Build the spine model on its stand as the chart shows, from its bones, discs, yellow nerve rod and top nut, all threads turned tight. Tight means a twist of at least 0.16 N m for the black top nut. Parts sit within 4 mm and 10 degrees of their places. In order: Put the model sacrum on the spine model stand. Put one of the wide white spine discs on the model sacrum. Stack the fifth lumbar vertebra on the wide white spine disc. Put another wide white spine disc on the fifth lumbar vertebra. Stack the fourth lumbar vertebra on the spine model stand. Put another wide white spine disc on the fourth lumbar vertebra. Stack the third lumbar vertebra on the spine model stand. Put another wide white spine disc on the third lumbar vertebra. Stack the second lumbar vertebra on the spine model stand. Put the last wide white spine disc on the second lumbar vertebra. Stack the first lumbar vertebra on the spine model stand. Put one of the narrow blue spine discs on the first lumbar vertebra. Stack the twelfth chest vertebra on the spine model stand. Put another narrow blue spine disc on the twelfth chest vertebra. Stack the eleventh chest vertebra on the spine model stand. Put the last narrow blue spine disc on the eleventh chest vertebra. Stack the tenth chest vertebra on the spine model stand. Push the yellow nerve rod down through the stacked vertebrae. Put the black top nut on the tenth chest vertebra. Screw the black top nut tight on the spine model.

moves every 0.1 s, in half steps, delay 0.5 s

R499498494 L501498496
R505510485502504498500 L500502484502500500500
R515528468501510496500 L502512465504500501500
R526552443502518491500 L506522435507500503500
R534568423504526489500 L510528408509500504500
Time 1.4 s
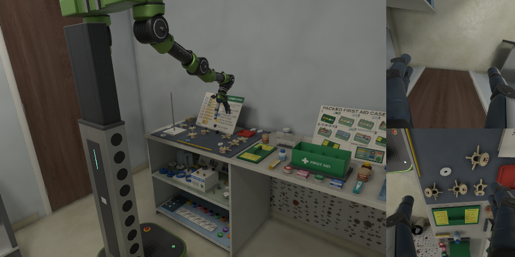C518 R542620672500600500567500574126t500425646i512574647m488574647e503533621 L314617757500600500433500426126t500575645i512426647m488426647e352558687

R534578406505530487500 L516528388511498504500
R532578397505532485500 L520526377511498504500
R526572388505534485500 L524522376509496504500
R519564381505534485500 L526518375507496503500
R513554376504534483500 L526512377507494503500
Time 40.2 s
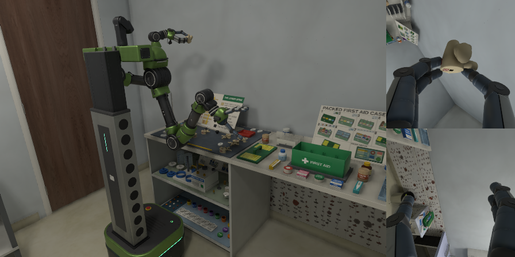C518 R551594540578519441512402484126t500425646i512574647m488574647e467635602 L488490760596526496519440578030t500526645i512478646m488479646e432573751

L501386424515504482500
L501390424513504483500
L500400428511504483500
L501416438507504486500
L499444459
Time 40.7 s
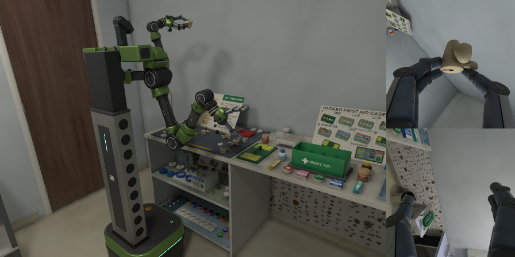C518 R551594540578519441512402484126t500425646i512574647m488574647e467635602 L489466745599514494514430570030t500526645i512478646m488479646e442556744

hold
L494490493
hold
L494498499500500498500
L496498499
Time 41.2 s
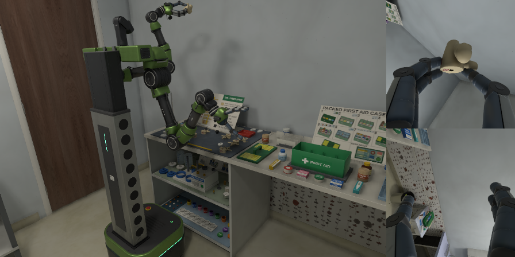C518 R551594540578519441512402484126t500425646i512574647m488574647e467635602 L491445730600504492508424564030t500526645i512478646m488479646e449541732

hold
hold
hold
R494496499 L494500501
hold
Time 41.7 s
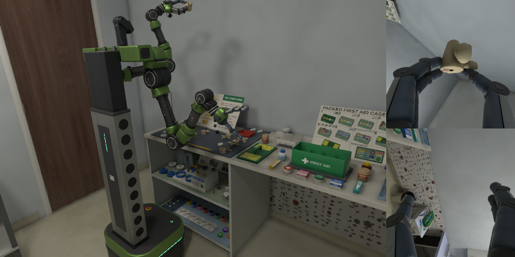C518 R551594540578519441512402484126t500425646i512574647m488574647e467635602 L491443729600503492507424564030t500526645i512478646m488479646e450538729

hold
L494498499
hold
hold
B500500503
B499499511
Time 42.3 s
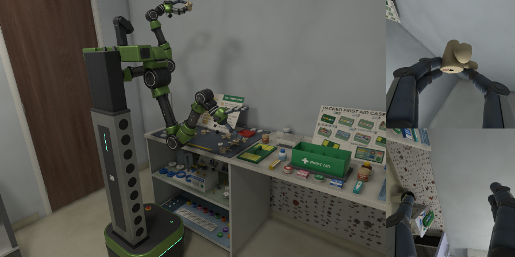C518 R550594540578519441512402484126t500425646i512574647m488574647e467635602 L491443729600502492507424564030t500526645i512478646m488479646e450539729

B497498522
B495497533
B494495543
B492494553
B491493561
B491493567
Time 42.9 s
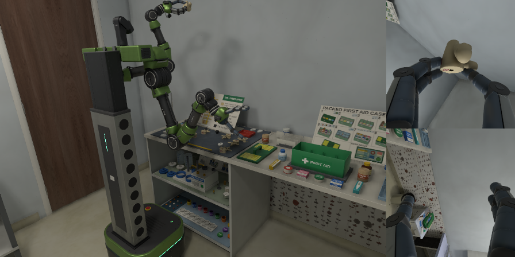C518 R553594543580519442512402485126t500425646i512574647m488574647e468635603 L489443731600503494506424564030t500526645i512478646m488479646e449539730

B491492572
B490492576
B489492578
B490492577
B490492574
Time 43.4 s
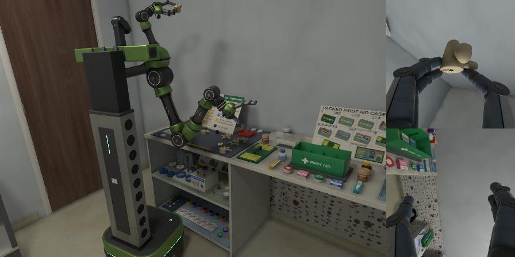C518 R568594571589519459515402487126t500425646i512574647m488574647e473635613 L469443743599502513493424564030t500526645i512478646m488479646e432539734

B490492570
B491493564
B492494557
B493495548
B495496539
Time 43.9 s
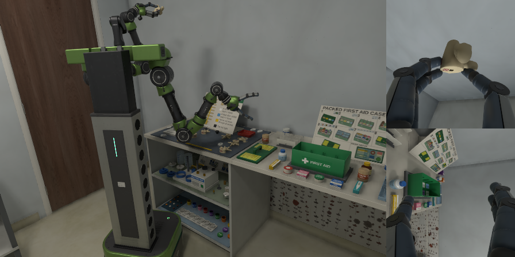C518 R581594613597519483518402492126t500425646i512574647m488574647e478635630 L440443753592502539477424560030t500526645i512478646m488479646e404539735

B497497528
B498498517
hold
hold
hold
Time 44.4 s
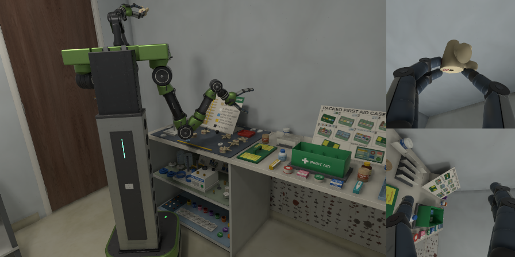C518 R582594655598519508519402496126t500425646i512574647m488574647e478635645 L411443755580502560463424553030t500526645i512478646m488479646e382539729

hold
L506522499495504505500
L519548502488506511500
L534578505481510516500
L544596506476514520500
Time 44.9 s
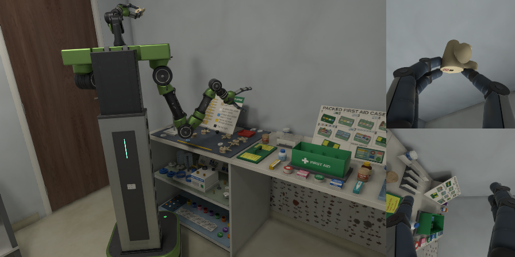C518 R581594662597519512520402497126t500425646i512574647m488574647e478635649 L406443756577503564460424551030t500526645i512478646m488479646e377539727

L549608508474516522500
L549612508473516525500
L546614506473516525500
L546614506473516525500
L548614506473516525500
L548614506473516525500
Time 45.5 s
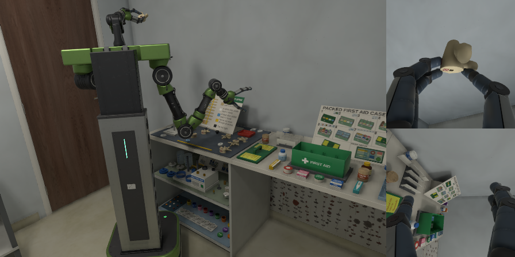C518 R581594662597519512520402497126t500425646i512574647m488574647e478635649 L410452756579512560467425558030t500526645i512478646m488479646e378543727

L548616504471518525500
L546616504471518525500
L546616504473516525500
L546616504473516525500
L546616502473516525500
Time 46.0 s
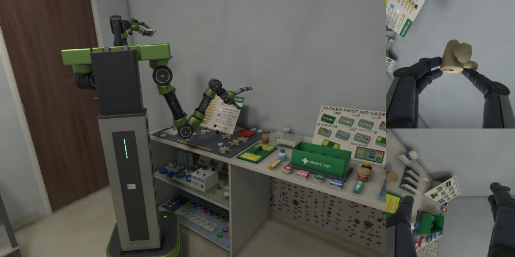C518 R581594662597519512520402497126t500425646i512574647m488574647e478635649 L422479758581538545489436576030t500526645i512478646m488479646e381554725

L546616502472516523500
L546618502472516523500
L545618500472516523500
L543618501472516523500
L543618499473516525500
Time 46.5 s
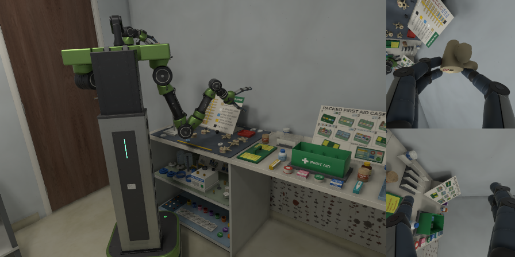C518 R581594662597519512520402497126t500425646i512574647m488574647e478635649 L432501759577558527507450586030t500526645i512478646m488479646e384564722

L543620499473516525500
L545620498472516523500
L543620499474514522500
L540616497474514522500t500491497i500505499m500506498
L536606494478512519500
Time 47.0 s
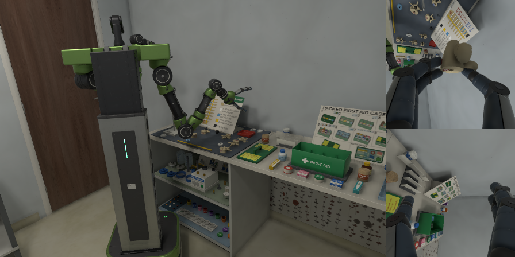C518 R581594662597519512520402497126t500425646i512574647m488574647e478635649 L443529760566575503526473593030t500526645i512478646m488479646e386574718

L527588494481510515500
L517556494488508509500
L507528496
hold
hold
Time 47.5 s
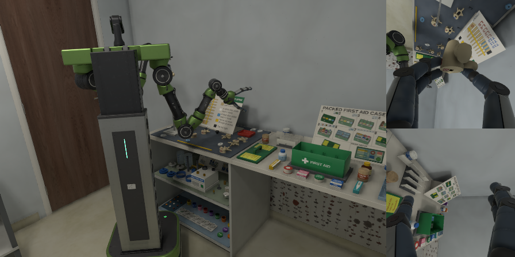C518 R581594662597519512520402497126t500425646i512574647m488574647e478635649 L451553760553583482538495592030t500526645i512478646m488479646e389580713

hold
L495504485
L493512471
L490522457
L489526449
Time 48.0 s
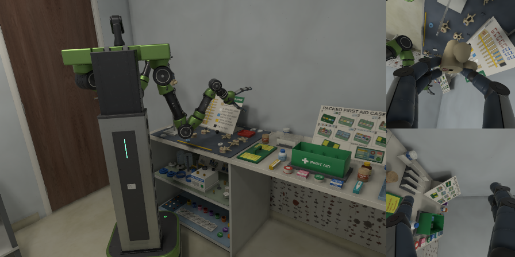C518 R581594662597519512520402497126t500425646i512574647m488574647e478635649 L456567759544584470544509590030t500525644i512478647m488478646e390582712

L490524453
L491520459
L492514471500500502500t500493498i500507498m500507498
L494508481
L495504489
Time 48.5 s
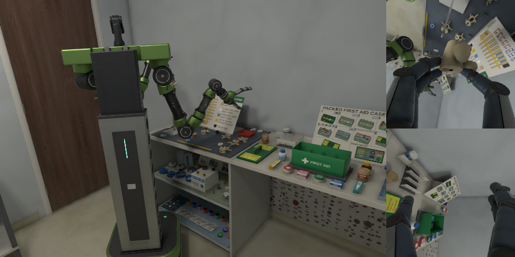C518 R581594662597519512520402497126t500425646i512574647m488574647e478635649 L455570754544585470544509590030t500525644i512478647m488478646e389585710

hold
hold
hold
L514486491500504498500
L533480482499508496500
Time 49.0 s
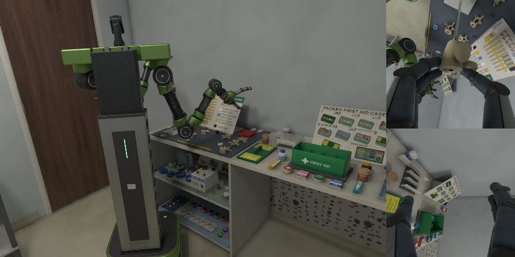C518 R581594662597519512520402497126t500425646i512574647m488574647e478635649 L454574748544585471543508590030t500525644i512478647m488478646e389592706

L563498470501514494500
L585528459500518492500
L599554447500522492500
L600566443500522492500
L597572439500518492500
L594574436500516492500
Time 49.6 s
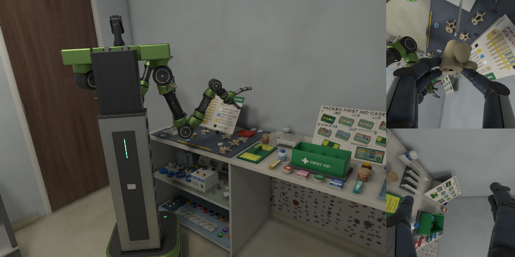C518 R581594662597519512519402497126t500425646i512574647m488574647e478635649 L457572746544584469546508588030t500525644i512478647m488478646e390591706

L589580431498514492500
L584584428498514492500
L574590428496512493500
L566598428496512493500
L556604430496510493500
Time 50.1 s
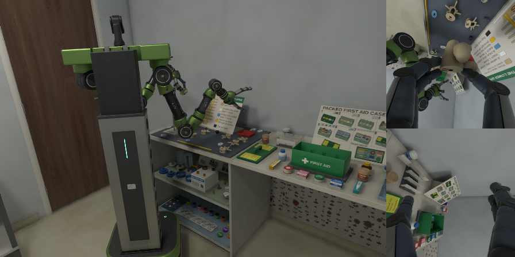C518 R581594662597519512520402497126t500425646i512574647m488574647e478635649 L477584735543582462559506581030t500525644i512478647m488478646e396594698

L550606429496508491500
L546608428494508491500
L545606424493508489500
L548604422493508489500
L550602421495506489500
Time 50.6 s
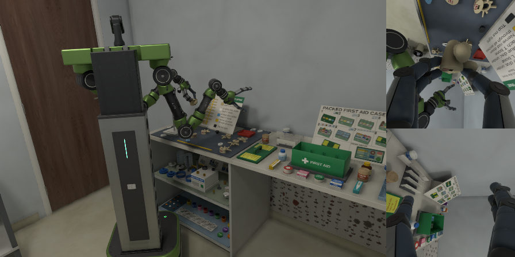C518 R581594662597519512520402497126t500425646i512574647m488574647e478635649 L494603721543579456567505574030t500525644i512478647m488478646e399601688

L550600421496506491500
L546600422496506491500
L537594434
L526584449499502494500
L514556470
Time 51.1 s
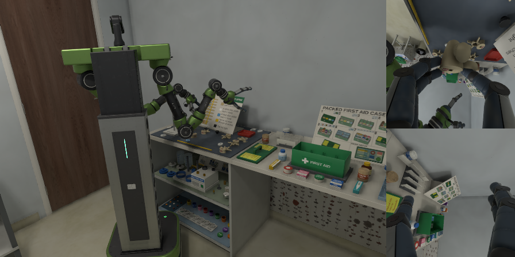C518 R581594662597519512520402497126t500425646i512574647m488574647e478635649 L505625706545574450572503570030t500525644i512478647m488478646e397610678

hold
hold
hold
hold
hold
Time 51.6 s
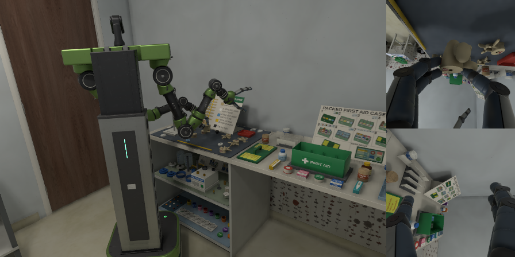C518 R581594662597519512520402497126t500425646i512574647m488574647e478635649 L513645692547571447574502567030t500525644i512478647m488478646e397613671

hold
hold
L500496500
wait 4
L498500498
L498502498
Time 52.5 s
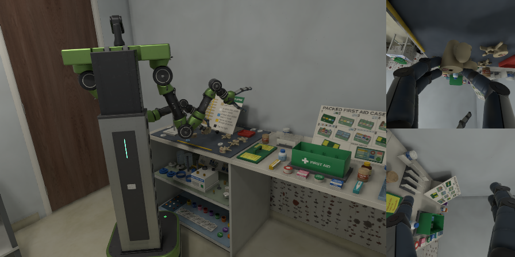C518 R581594662597519512520402497126t500425646i512574647m488574647e478635649 L514647691547570447574501567030t500525644i512478647m488478646e397614670

L498506498
L498510498
L497512497
L497512497
L498512498
L498512498
L498512498
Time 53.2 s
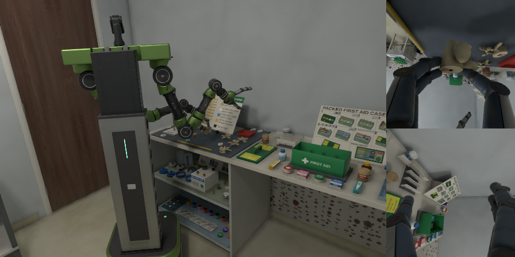C518 R581594662597519512520402497126t500425646i512574647m488574647e478635649 L514648691547570447574501567030t500525644i512478647m488478646e397613670

L498512498
L500514498
L500512498
L500512498
L497512497
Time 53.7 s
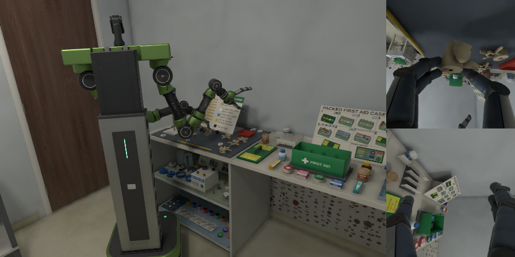C518 R581594662597519512520402497126t500425646i512574647m488574647e478635649 L514651691547570447574501567030t500525644i512478647m488478646e397614670

L497512497t500494499i500508498
L498512498
L498512498
L498512498
L498512498
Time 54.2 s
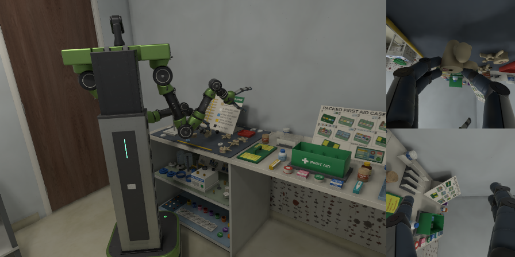C518 R581594662597519512520402497126t500425646i512574647m488574647e478635649 L514653691547570447574501567030t500525644i512478647m488478646e397614670

L498514498
L498512498
L498512498
L498512498
L498512498
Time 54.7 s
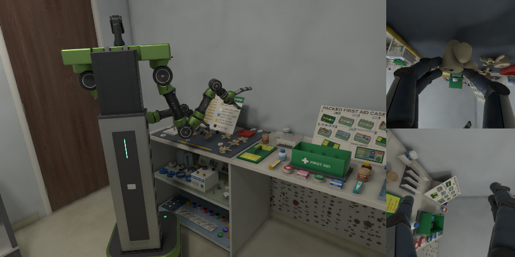C518 R581594662597519512520402497126t500425646i512574647m488574647e478635649 L514657691547570447574501567030t500526645i512479647m488479646e397614670

L498512498
L498510498
L498508498
hold
L498498498
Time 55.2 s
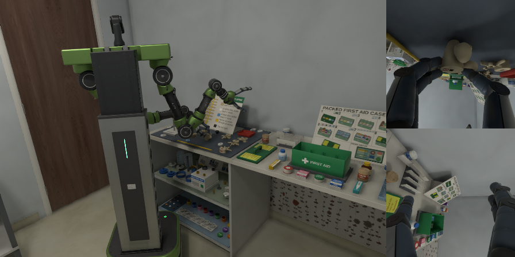C518 R581594662597519512520402497126t500425646i512574647m488574647e478635649 L514660691547570447574501567030t500526645i512479647m488479646e397613670

hold
hold
hold
hold
hold
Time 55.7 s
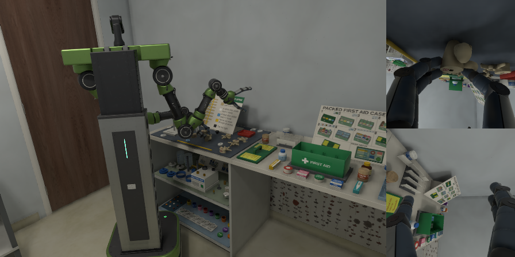C518 R581594662597519512519402497126t500425646i512574647m488574647e478635649 L514662691548570447574501567030t500526645i512479647m488479646e398613670

Li500506498m500505499
Lt500497499i500503499m500503499
Lt500501500i500499500m500499500
Lt500502500i500498500m500498500
Lt500503500i500497500m500497500
Lt500504500i500497500m500496500
Li500497500m500497500
Lt500503500
Lt500503500
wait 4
